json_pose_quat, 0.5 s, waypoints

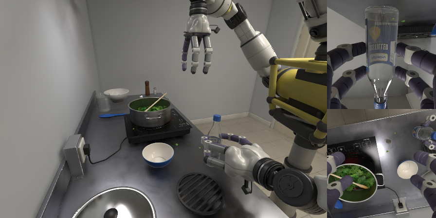R 646 -84 422, 3 6 -100, -13 99 6, 146, tips 29 -91 234, 29 82 234, -29 82 234, -29 -82 234. L 578 161 122, 29 -92 -24, 96 29 7, 57, tips 30 40 234, 29 -42 234, -29 -42 234, -29 40 234. Camera 803 742 526, 0 -93 -37, -100 0 -1
{"right": {"position": [0.646, -0.084, 0.422], "rotation": [0.015, -0.065, 0.997, 0.031], "gripper": 0.146, "thumb": [0.029, -0.091, 0.234], "index": [0.029, 0.082, 0.234], "middle": [-0.029, 0.082, 0.234], "ring": [-0.029, -0.082, 0.234]}, "left": {"position": [0.578, 0.161, 0.122], "rotation": [0.509, 0.487, 0.620, -0.346], "gripper": 0.057, "thumb": [0.030, 0.040, 0.234], "index": [0.029, -0.042, 0.234], "middle": [-0.029, -0.042, 0.234], "ring": [-0.029, 0.040, 0.234]}}

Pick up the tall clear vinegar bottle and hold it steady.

{"right": {"position": [0.643, 0.003, 0.373], "rotation": [0.018, -0.064, 0.997, 0.040], "gripper": 0.107, "thumb": [0.029, -0.071, 0.234], "index": [0.029, 0.058, 0.234], "middle": [-0.029, 0.058, 0.234], "ring": [-0.029, -0.058, 0.234]}, "left": {"position": [0.623, 0.182, 0.134], "rotation": [0.490, 0.526, 0.630, -0.294], "gripper": 0.043, "thumb": [0.029, 0.015, 0.226], "index": [0.029, -0.004, 0.220], "middle": [-0.029, -0.004, 0.220], "ring": [-0.029, 0.003, 0.220]}}
